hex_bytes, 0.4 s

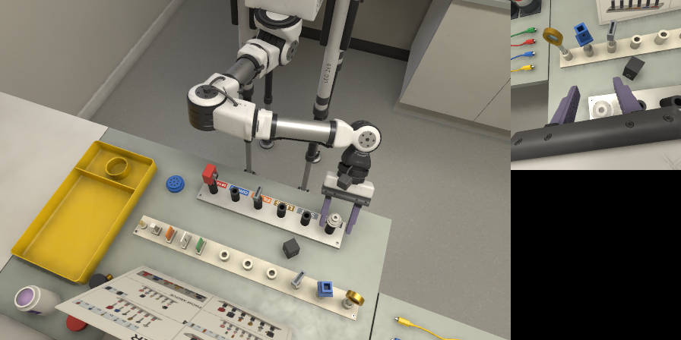R 184 777 299, -22 72 -66, -95 -1 30, 54. Base. Camera 903, -1 86 50, 100 1 0

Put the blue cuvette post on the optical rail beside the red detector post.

B0A7F2AF19DD7E86249EB800800800
